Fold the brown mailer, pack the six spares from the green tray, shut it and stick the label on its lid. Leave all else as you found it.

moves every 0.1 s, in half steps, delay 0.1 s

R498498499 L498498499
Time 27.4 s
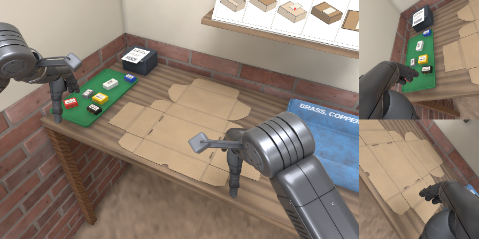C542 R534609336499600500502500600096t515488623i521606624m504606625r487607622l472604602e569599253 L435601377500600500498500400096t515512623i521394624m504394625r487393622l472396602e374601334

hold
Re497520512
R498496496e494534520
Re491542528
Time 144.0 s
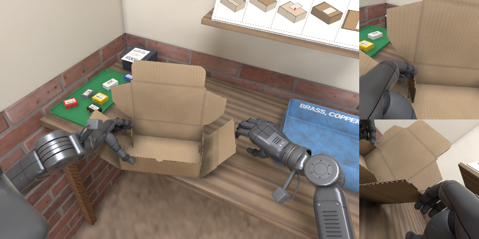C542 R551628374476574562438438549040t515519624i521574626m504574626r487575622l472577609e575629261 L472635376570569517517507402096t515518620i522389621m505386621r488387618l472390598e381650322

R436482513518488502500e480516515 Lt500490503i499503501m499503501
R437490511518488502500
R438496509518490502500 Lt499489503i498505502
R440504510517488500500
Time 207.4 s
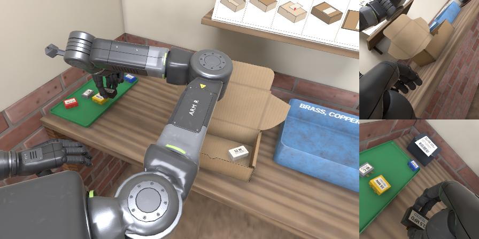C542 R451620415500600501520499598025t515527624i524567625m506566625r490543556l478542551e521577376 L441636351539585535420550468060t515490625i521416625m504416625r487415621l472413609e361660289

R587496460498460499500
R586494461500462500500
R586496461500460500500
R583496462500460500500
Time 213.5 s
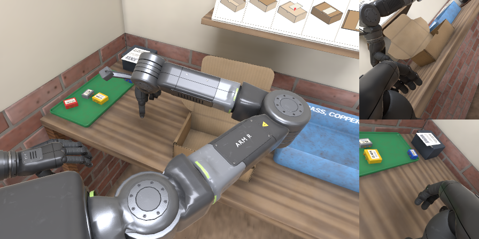C542 R476625406491600502497498600058t515510624i524583625m506583625r490540566l479539559e556585353 L441636351539585535420550468060t515490625i521416625m504416625r487415621l472413609e361660288

R423502550501534503500
R422502556501532503500
R419502559501530503500e398492559
R419502564499530502500e391490552
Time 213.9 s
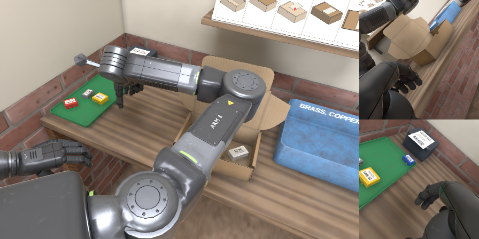C542 R460626416489599504521498598058t515510624i524583625m506583625r490540566l479539559e537584369 L441636351539585535420550468060t515490625i521416625m504416625r487415621l472413609e361660289

R418500568501528503500e386494544
R417502570501528503500e384500536
R416502571501528503500e378502527
R424500567501526503500e382502517
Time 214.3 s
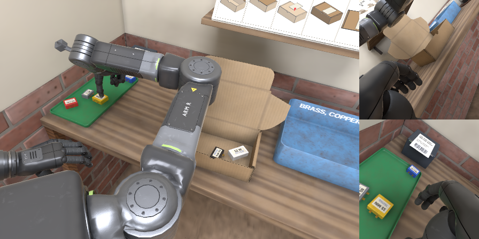C542 R443627431488599505541500591058t515510624i524583625m506583625r490540566l479539559e513582379 L441636351539585535420550468060t515490625i521416625m504416625r487415621l472413609e361660288

R452498540502516501500
hold
hold
R503498499
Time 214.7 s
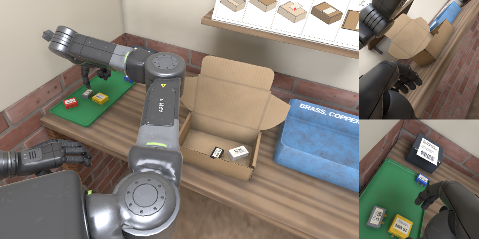C542 R432627440489599506552501585058t515510624i524583625m506583625r490540566l479539559e497583381 L440636351539585535420550468060t515490625i521416625m504416625r487415621l472413609e361660288

R500498500
hold
hold
hold
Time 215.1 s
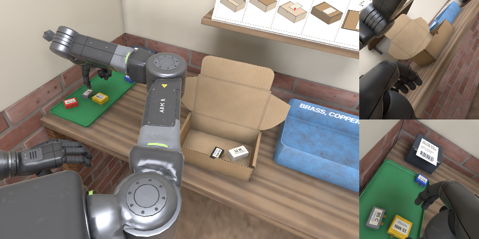C542 R433627440488599507552500585058t515510624i524583625m506583625r490540566l479539559e497583381 L440636351539585535420550468060t515490625i521416625m504416625r487415621l472413609e361660288

hold
R498496499
hold
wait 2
R498526499
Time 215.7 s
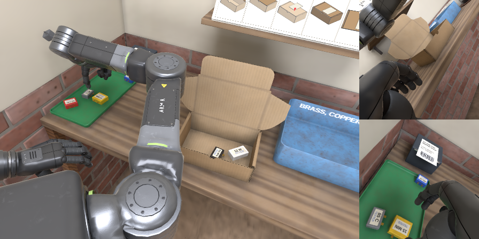C542 R433627440488599507552500585058t515510624i524583625m506583625r490540566l479539559e497583381 L440636351539585535420550468060t515490625i521416625m504416625r487415621l472413609e361660288

R496552502
R493566503
R493556503
R497546501
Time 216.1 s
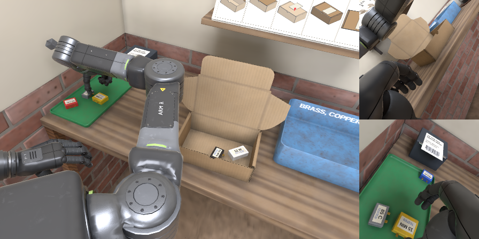C542 R432636441488599507552500585058t515510624i524583625m506583625r490540566l479539559e496587381 L440636351539585535420550468060t515490625i521416625m504416625r487415621l472413609e361660288

R500538500e498514499
R501532498
R499524497
R499514497
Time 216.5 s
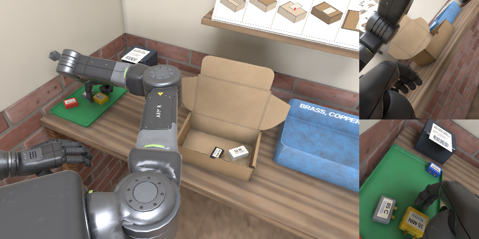C542 R431645442488599507552500585058t515510624i524583625m506583625r490540566l479539559e495591381 L440636351539585535420550468060t515490625i521416625m504416625r487415621l472413609e361660288

hold
hold
Rt500503500i500497500m500497500
Rt500505500i500495500m500495500
hold
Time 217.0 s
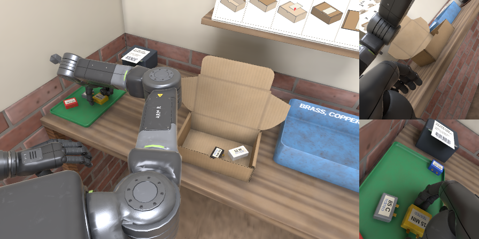C542 R431647441488599507552500585057t515511625i524582625m506583625r490540566l479539559e495592381 L440636351539585535420550468060t515490625i521416625m504416625r487415621l472413609e361660288

Rt500504500i500495500m500495500
Rt500504500i500495500m500495500
Rt500504500i500495500m500495500
Rt500504500i500495500m500495500
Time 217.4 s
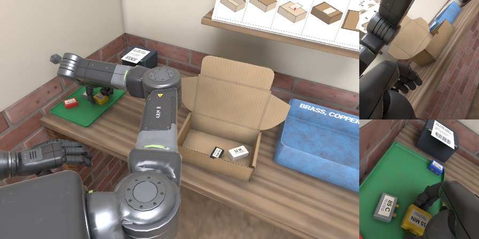C542 R431647441488599507552500585045t515516625i524576626m506577625r490540566l479539559e495592381 L440636351539585535420550468060t515490625i521416625m504416625r487415621l472413609e361660288

Rt500499500i500500499m500495500
Ri500501500m500495500
Rt500501500i500499500m500501500
Rt500510499i500495500m500498499r500500499
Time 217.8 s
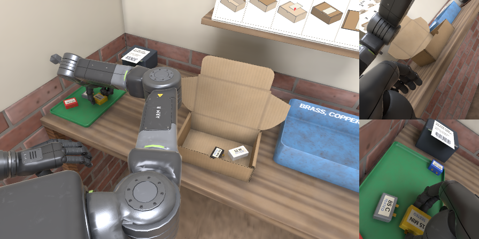C542 R431647441488599507552500585042t515516625i524574625m506572625r490540566l479539559e495592381 L440636351539585535420550468060t515490625i521416625m504416625r487415621l472413609e361660288

Rt501518497i499491499m500495498r500500497l500500498
Rt501522495i499490498m500491497
Ri499490498r500500497l501500497
Rt502519495i499488497m499490497r500500497
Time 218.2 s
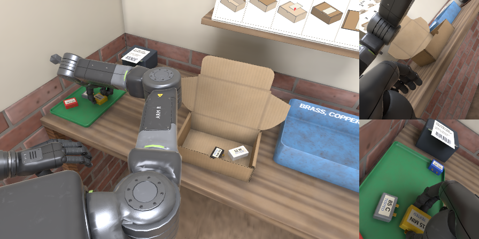C542 R431647441488599507552500585035t515521624i524572625m507571625r490540563l479539557e495592381 L440636351539585535420550468060t515490625i521416625m504416625r487415621l472413609e361660288

Rl501501498
Rr500500497l500500498
Rr500500497l500500498
R499486497
R501468498t502520496r500501498l500501498
R502442497
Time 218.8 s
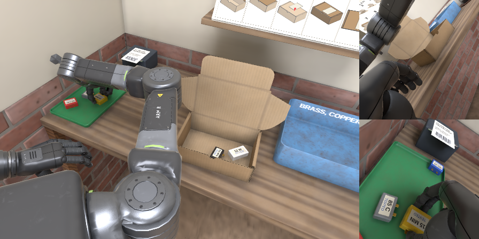C542 R431647441488599507552500585035t515521624i524571625m506570625r491540559l479539554e495592381 L440636351539585535420550468060t515490625i521416625m504416625r487415621l472413609e361660288

R503420495
R504402493r499501498l500501499e503452499
R504394493e502446497
R502412494
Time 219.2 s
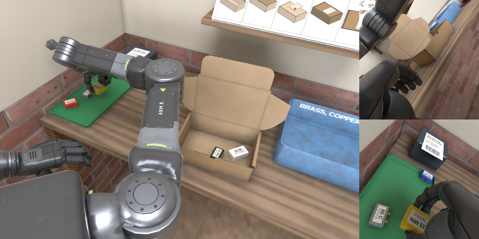C542 R432632441488599507552500585035t515521624i524571625m506570625r490541557l479541552e497585381 L441636351539585535420550468060t515490625i521416625m504416625r487415621l472413609e361660288

R501454496
Rr500502499l500501499
hold
hold
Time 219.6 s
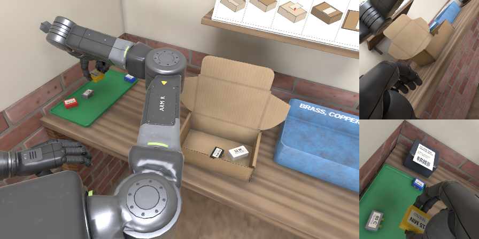C542 R433621440488599507552500585035t515521624i524571625m506570625r490542556l478541551e497580381 L440636351539585535420550468060t515490625i521416625m504416625r487415621l472413609e361660288

R538494472
R576492448
R600492434e609500484
R598494433e605498477
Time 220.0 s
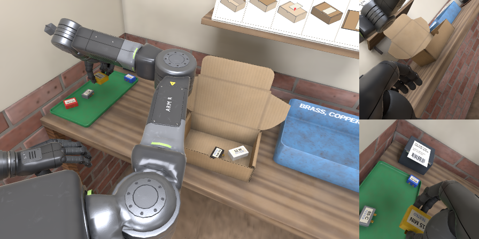C542 R440620436488599507552500585035t515521624i524571625m506570625r490543556l478542551e506580380 L440636351539585535420550468060t515490625i521416625m504416625r487415621l472413609e361660288

R595494434e606498468
R594494435
R591494436498496499500
R586494440498490499500
